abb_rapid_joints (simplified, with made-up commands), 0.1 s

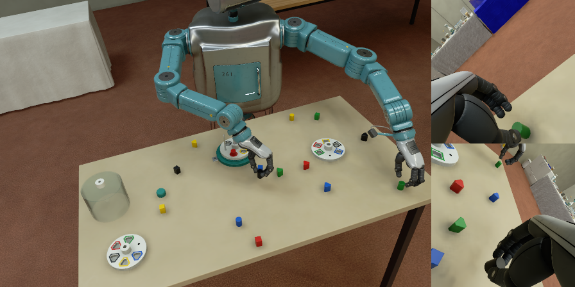R joints 96 7 -93 64 82 -47 -5, 624 56 78, 12 -6 -99, 47 88 0, 12, tips 16 33 123, 23 61 124, 7 60 124. L joints 85 50 -75 49 64 -51 27, 674 520 54, 0 0 -100, -92 -39 0, 29, tips 15 -25 124, 24 -69 125, 7 -69 125. Torso joints 234. Base. Camera 1497 9 941, -77 -8 -64, -2 99 -10
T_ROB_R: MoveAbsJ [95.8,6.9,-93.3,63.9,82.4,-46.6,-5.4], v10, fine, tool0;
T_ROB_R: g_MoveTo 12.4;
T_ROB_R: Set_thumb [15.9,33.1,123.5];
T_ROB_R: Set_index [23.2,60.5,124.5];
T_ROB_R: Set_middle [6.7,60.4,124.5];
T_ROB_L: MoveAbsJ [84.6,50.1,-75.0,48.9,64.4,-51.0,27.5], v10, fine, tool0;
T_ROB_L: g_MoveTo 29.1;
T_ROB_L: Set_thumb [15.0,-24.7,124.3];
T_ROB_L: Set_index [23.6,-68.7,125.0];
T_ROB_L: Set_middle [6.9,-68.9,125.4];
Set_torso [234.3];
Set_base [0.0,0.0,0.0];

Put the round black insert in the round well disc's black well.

T_ROB_R: MoveAbsJ [98.2,15.2,-90.9,77.7,86.0,-50.3,-9.5], v600, fine, tool0;
T_ROB_R: g_MoveTo 0.0;
T_ROB_R: Set_thumb [16.7,44.9,119.8];
T_ROB_R: Set_index [22.3,54.9,122.6];
T_ROB_R: Set_middle [6.0,53.9,121.8];
T_ROB_L: g_MoveTo 28.9;
T_ROB_L: Set_thumb [15.1,-24.4,124.3];
T_ROB_L: Set_index [23.6,-68.8,125.0];
T_ROB_L: Set_middle [6.8,-68.9,125.3];
